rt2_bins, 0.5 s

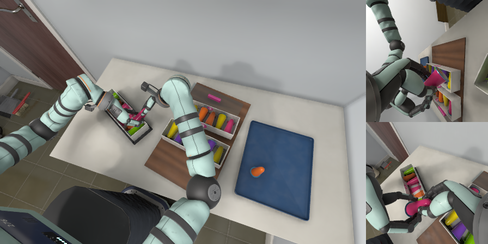R 514 -6 213, -68 45 -59, 74 41 -54, 18, tips 13 25 104, 17 55 105, 3 55 105. L 489 9 201, 52 -30 -80, 50 86 1, 24, tips 13 -21 105, 18 -57 105, 4 -57 105. Base. Camera 317 -292 760, 36 22 -91, 43 -90 -5

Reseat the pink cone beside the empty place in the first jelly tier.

0 128 128 128 128 128 128 247 128 128 128 128 128 128 128 128 128 128 128 129 128 128 128 155 128 137 129 128 121 129 128 124 129 128 128 128
